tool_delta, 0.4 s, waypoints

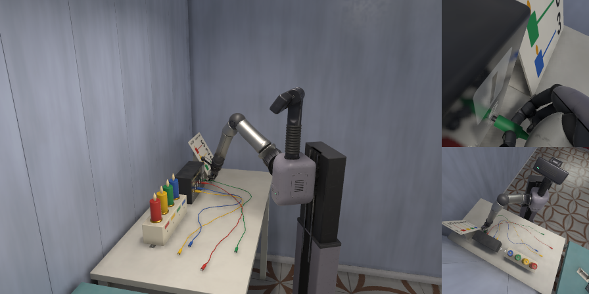R -91 840 1878, -51 84 -18, 25 34 91, 2, tips 15 28 90, 16 47 91, 6 38 53, -9 36 47. Base. Camera 881, 0 31 95, 100 1 0

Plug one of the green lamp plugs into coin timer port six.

R506498504499500503499t504521488i504481487m500500500r500499501 B500500500
